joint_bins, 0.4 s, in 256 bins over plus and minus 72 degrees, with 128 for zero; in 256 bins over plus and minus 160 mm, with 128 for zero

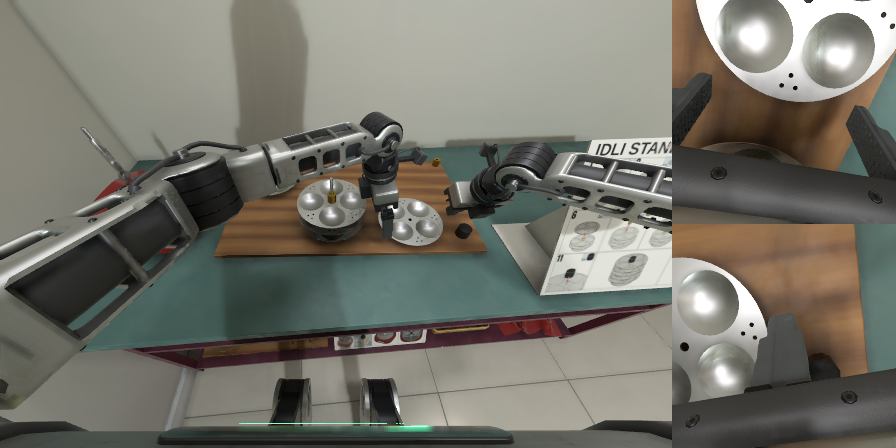R joints 75 63 -90 108 -119 61 47, 497 -287 54, 42 3 -90, 9 -100 0, 0. L joints 74 -6 -81 58 -105 81 -22, 486 -111 52, 2 -17 -99, -100 -9 0, 109. Torso joints 365. Base. Head 0 50. Camera 117 0 453, 64 0 -77, 0 -100 0

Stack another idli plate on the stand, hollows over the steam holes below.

124 126 127 126 123 124 131 0 125 126 126 124 126 124 126 253 128 128 128 128 128 128
